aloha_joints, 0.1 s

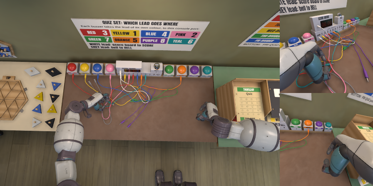R joints 105 39 -97 117 53 -83 118, 660 -43 161, -6 28 -96, 84 -50 -20, 10, tips 24 37 133, 26 80 135, 9 54 92. L joints 89 67 -92 60 143 -52 -47, 721 573 50, -17 -40 -90, -93 38 0, 11, tips 24 -36 133, 26 -80 136, 9 -55 92. Torso joints 493. Base. Camera 544 338 1236, 22 0 -98, 2 -100 1
[1.558, 1.166, -1.605, 1.052, 2.489, -0.913, -0.816, 0.09, 0.024, -0.036, 0.133, 0.026, -0.080, 0.136, 0.009, -0.055, 0.092, 1.840, 0.684, -1.694, 2.046, 0.926, -1.445, 2.063, 0.08, 0.024, 0.037, 0.133, 0.026, 0.080, 0.135, 0.009, 0.054, 0.092, 0.493, 0.000, 0.000, 0.000]

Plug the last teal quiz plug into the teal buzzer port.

[1.547, 1.170, -1.606, 1.130, 2.468, -0.863, -0.797, 0.09, 0.024, -0.036, 0.133, 0.026, -0.080, 0.136, 0.009, -0.054, 0.092, 1.840, 0.683, -1.694, 2.045, 0.927, -1.446, 2.063, 0.08, 0.024, 0.037, 0.133, 0.026, 0.080, 0.135, 0.009, 0.055, 0.092, 0.493, 0.000, 0.000, 0.000]
